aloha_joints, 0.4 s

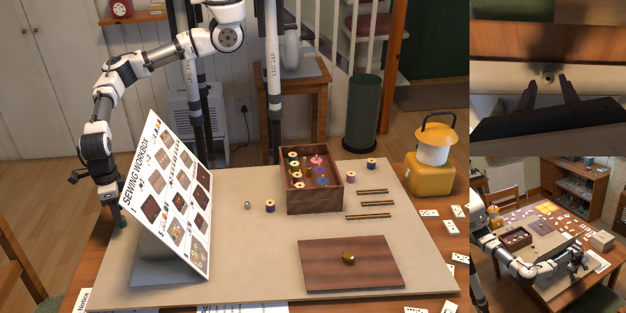R joints 84 79 -97 90 79 -83 -97, 672 -335 74, 0 0 -100, -97 -25 0, 44. Torso joints 690. Base. Camera 1497 55 789, -83 -5 -56, 1 100 -9
[1.458, 1.379, -1.692, 1.563, 1.380, -1.450, -1.700, 0.40, 0.690, 0.000, 0.000, 0.000]

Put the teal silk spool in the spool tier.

[1.452, 1.342, -1.715, 1.534, 1.347, -1.420, -1.712, 0.40, 0.690, 0.000, 0.000, 0.000]
